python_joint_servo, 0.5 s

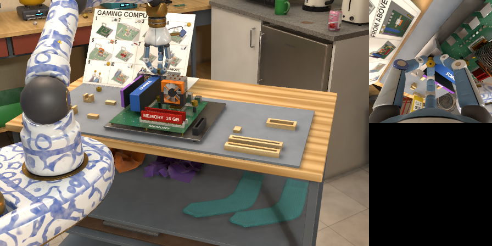R joints -45 55 -57 67 45 80 140, 607 171 125, 0 0 -100, -84 -55 0, 14, tips 0 -15 147, 13 8 147, -12 8 146. Torso joints 569. Base. Camera -476 -910 638, 67 60 -43, 66 -75 -2
arm.servo_j([-0.790, 0.956, -1.002, 1.163, 0.778, 1.399, 2.448])
arm.gripper.move(0.014)
arm.move_thumb(0.000, -0.015, 0.147)
arm.move_index(0.013, 0.008, 0.147)
arm.move_middle(-0.012, 0.008, 0.146)
torso.move(0.569)
base.move(0.000, 0.000, 0.000)

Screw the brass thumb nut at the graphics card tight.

arm.servo_j([-0.788, 0.956, -1.000, 1.161, 0.777, 1.399, 2.446])
arm.gripper.move(0.027)
arm.move_thumb(0.000, -0.022, 0.147)
arm.move_index(0.019, 0.011, 0.146)
arm.move_middle(-0.018, 0.011, 0.146)
